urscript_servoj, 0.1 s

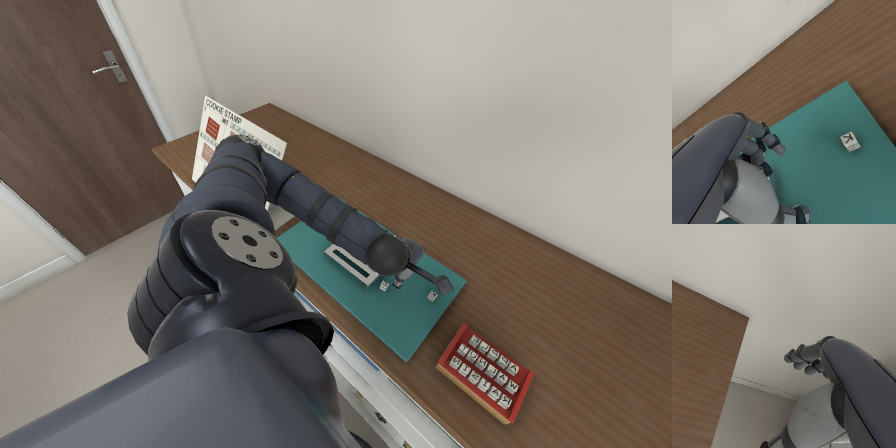R joints 114 52 -75 114 84 -97 61, 486 -199 470, 0 0 -100, 100 0 0, 96, tips 15 -12 123, 21 106 124, 4 106 125, -13 107 122, -28 104 102. L joints 47 70 -81 132 17 -77 96, 423 295 79, 4 2 -100, -93 -37 -4, 40, tips 15 -9 125, 15 -84 125, 6 -44 74, -10 -40 66, -21 -39 59. Torso joints 820. Base. Head 59 47. Camera 92 68 651, 35 58 -73, 85 -52 0
servoj([1.9825, 0.9009, -1.3075, 1.9829, 1.4695, -1.7009, 1.0577]) # right
rq_move(0) # right
set_thumb([0.015, -0.012, 0.123]) # right
set_index([0.021, 0.106, 0.124]) # right
set_middle([0.004, 0.106, 0.125]) # right
set_ring([-0.013, 0.107, 0.122]) # right
set_little([-0.028, 0.104, 0.102]) # right
servoj([0.8121, 1.2237, -1.4114, 2.2957, 0.2924, -1.3447, 1.6740]) # left
rq_move(150) # left
set_thumb([0.015, -0.009, 0.125]) # left
set_index([0.015, -0.084, 0.125]) # left
set_middle([0.006, -0.044, 0.074]) # left
set_ring([-0.010, -0.040, 0.066]) # left
set_little([-0.021, -0.039, 0.059]) # left
set_torso([0.820])
set_base([0.000, 0.000, 0.0000])
set_head([1.0249, 0.8227])

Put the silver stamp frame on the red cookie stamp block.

servoj([1.9839, 0.9013, -1.3066, 1.9827, 1.4705, -1.7024, 1.0569]) # right
servoj([0.7606, 1.4207, -1.4053, 2.2663, 0.2850, -1.1035, 1.6379]) # left
set_ring([-0.010, -0.040, 0.065]) # left
set_base([0.000, 0.000, 0.0004])
set_head([1.0237, 0.8225])
